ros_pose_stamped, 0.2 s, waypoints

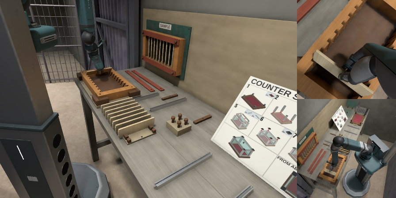R 440 -162 74, 65 26 -72, -56 -49 -67, 2, tips 15 38 125, 20 56 125, 4 55 126. Base. Camera -636 -565 482, 87 5 -49, 8 -100 3
pose: {position: {x: 0.4401, y: -0.1619, z: 0.0739}, orientation: {x: -0.826, y: 0.420, z: -0.247, w: 0.282}}
gripper: {position: 0.0022}
thumb: {thumb_x: 0.0148, thumb_y: 0.0383, thumb_z: 0.1247}
index: {index_x: 0.0205, index_y: 0.0557, index_z: 0.1255}
middle: {middle_x: 0.0038, middle_y: 0.0553, middle_z: 0.1258}
base: {forward: 0.0000, left: 0.0000, turn_left: 0.000}

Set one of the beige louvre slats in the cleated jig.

pose: {position: {x: 0.4459, y: -0.1579, z: 0.0660}, orientation: {x: -0.827, y: 0.418, z: -0.250, w: 0.281}}
gripper: {position: 0.0000}
thumb: {thumb_x: 0.0161, thumb_y: 0.0518, thumb_z: 0.1200}
index: {index_x: 0.0201, index_y: 0.0477, index_z: 0.1226}
middle: {middle_x: 0.0046, middle_y: 0.0508, middle_z: 0.1235}
base: {forward: 0.0004, left: 0.0000, turn_left: 0.001}
